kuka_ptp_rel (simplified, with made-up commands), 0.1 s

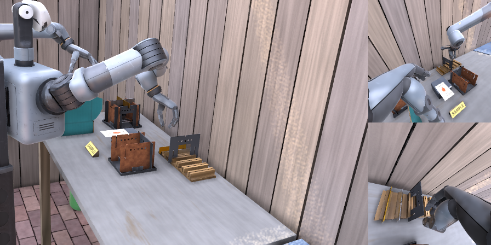R joints 119 68 -119 103 -98 82 -75, 545 -247 184, -7 -7 -99, 59 -81 1, 16, tips 16 30 124, 25 63 125, 6 62 124, -14 63 121. L joints -31 106 56 132 133 -53 21, 419 165 331, -21 -41 -89, -86 51 -4, 96, tips 17 13 122, 29 -106 123, 6 -107 125, -18 -107 121. Torso joints 659. Camera -645 -1295 751, 74 59 -33, 65 -75 10

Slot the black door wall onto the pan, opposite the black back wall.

R: PTP_REL {A1 -0.97, A2 -1.96, A3 0.15, A4 -3.89, A5 1.85, A6 2.05, A7 0.72}
R: GRIP(15.9)
L: PTP_REL {A1 -0.02, A2 0.04, A3 -0.03, A4 -0.06, A5 0.04, A6 0.02, A7 -0.06}
